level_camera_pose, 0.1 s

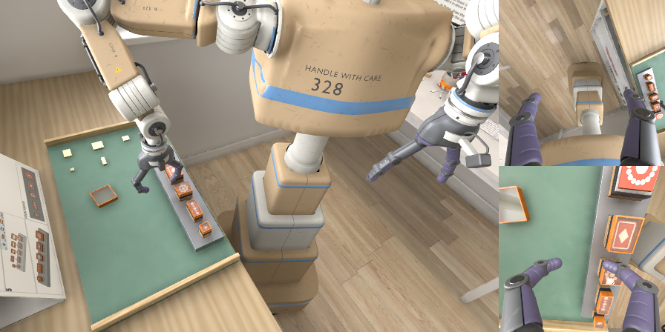R -151 690 523, 0 100 0, 82 0 57, 61, tips 0 -38 140, 0 39 140. L 362 381 362, 0 100 0, -100 0 -10, 126, tips 0 75 146, 0 -74 147. Base. Camera 767, 11 74 67, 99 -15 0
R462673381500600500582500557061t500500500i500500500 L590595341500600500400500490126t500500500i500500500 B500500500

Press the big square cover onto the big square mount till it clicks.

R450675380500600500580500561063t500497501
